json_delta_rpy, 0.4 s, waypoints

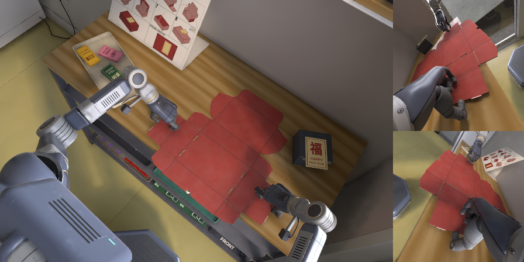R 523 -229 820, 0 4 -100, 15 99 4, 29, tips 15 15 108, 16 76 107, 6 44 74, -10 40 66, -21 39 59. L 512 231 821, 1 -4 -100, -20 98 -4, 29, tips 16 -16 107, 16 -76 107, 6 -44 74, -10 -40 66, -21 -39 59. Base. Camera 121 -151 1889, 38 23 -89, 65 -76 8

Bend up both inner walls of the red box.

{"right": {"position": {"x": -1.2, "y": 24.1, "z": 41.1}, "rotation": {"roll": 0.4, "pitch": -0.1, "yaw": 0.1}, "grip": 0.16, "thumb": {"thumb_x": 0.9, "thumb_y": 4.3, "thumb_z": -2.2}, "index": {"index_x": -0.3, "index_y": 0.3, "index_z": 0.1}, "middle": {"middle_x": 0.0, "middle_y": 0.0, "middle_z": 0.1}, "little": {"little_x": 0.4, "little_y": 0.1, "little_z": -0.3}}, "left": {"position": {"x": -0.1, "y": -23.7, "z": 41.1}, "rotation": {"roll": -0.3, "pitch": -0.1, "yaw": -0.1}, "grip": 0.27, "thumb": {"thumb_x": 0.8, "thumb_y": -3.6, "thumb_z": -1.6}, "index": {"index_x": -0.1, "index_y": -0.5, "index_z": 0.6}, "middle": {"middle_x": 0.0, "middle_y": 0.0, "middle_z": 0.4}, "ring": {"ring_x": 0.0, "ring_y": 0.0, "ring_z": 0.1}, "little": {"little_x": 0.4, "little_y": -0.1, "little_z": -0.3}}, "base": {"forward": 0.0, "left": -0.2, "turn_left": 0.0}}
